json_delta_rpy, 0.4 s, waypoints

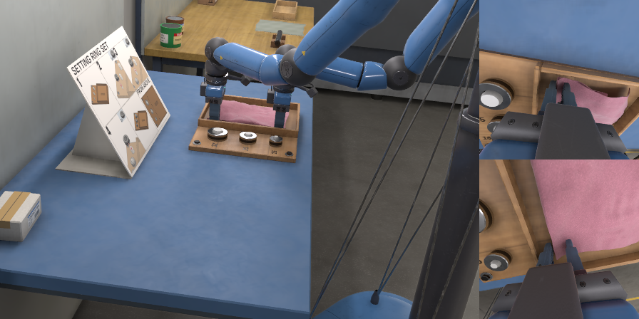R 483 52 30, 6 -6 -100, 65 -76 8, 28. L 636 182 30, 5 -7 -100, 65 -76 9, 14. Base. Camera -608 1342 722, 62 -65 -44, -69 -72 8

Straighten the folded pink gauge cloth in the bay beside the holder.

{"right": {"position": {"x": 0.6, "y": -1.1, "z": -3.5}, "rotation": {"roll": -0.1, "pitch": -0.1, "yaw": 0.0}, "grip": 0.14}, "left": {"position": {"x": 0.4, "y": 0.0, "z": -4.4}, "rotation": {"roll": -0.1, "pitch": 0.0, "yaw": 0.0}, "grip": 0.14}}
